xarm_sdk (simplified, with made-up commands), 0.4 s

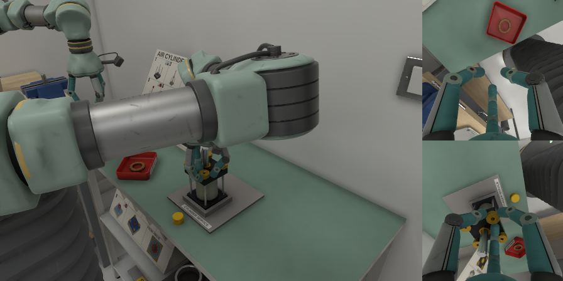R 480 -127 134, 0 0 -100, -59 81 0, 26, tips 0 -21 147, 20 7 146, -15 14 146. L 411 259 219, -1 0 -100, 0 -100 0, 34, tips 0 25 146, 21 -13 147, -22 -13 147. Base. Camera 81 -571 566, 60 63 -50, 71 -70 -3
right.set_servo_cartesian([479.9, -126.7, 134.4, 179.8, -0.1, -143.9])
right.set_gripper_position(153)
right.move_thumb(0.0, -20.7, 146.5)
right.move_index(19.6, 6.9, 146.4)
right.move_middle(-15.3, 14.3, 146.1)
left.set_servo_cartesian([410.9, 259.1, 218.8, 179.8, 0.4, -0.1])
left.set_gripper_position(204)
left.move_thumb(0.0, 25.1, 146.4)
left.move_index(21.5, -12.5, 146.8)
left.move_middle(-21.8, -12.8, 147.0)
base.move(0.0, 0.0, 0.0)

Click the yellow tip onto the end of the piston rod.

right.set_servo_cartesian([473.0, -123.5, 165.1, 179.8, -0.2, -144.5])
right.set_gripper_position(225)
right.move_thumb(0.0, -26.7, 146.5)
right.move_index(23.6, 11.9, 146.4)
right.move_middle(-22.3, 14.7, 145.9)
left.set_servo_cartesian([410.8, 259.0, 218.9, 179.8, 0.3, -0.1])
left.move_thumb(0.0, 24.9, 147.2)
left.move_index(21.8, -12.6, 147.0)
left.move_middle(-21.6, -12.8, 147.1)
base.move(0.0, -0.1, 0.0)
